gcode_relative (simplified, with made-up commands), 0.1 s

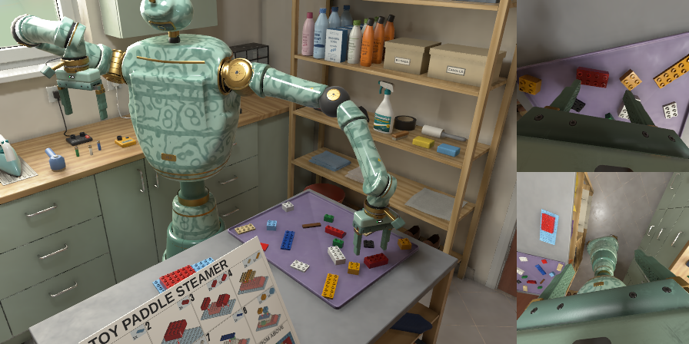R 403 -84 446, 0 0 -100, 0 -100 0, 110. L 240 717 65, 1 -1 -100, 60 -80 2, 78. Base. Camera 1313 772 838, -83 -31 -45, -35 94 -1

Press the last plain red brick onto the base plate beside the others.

T2 G91 G1 X-2.9 Y5.2 Z-3.7 A0.0 B0.0 C1.0 S77.6
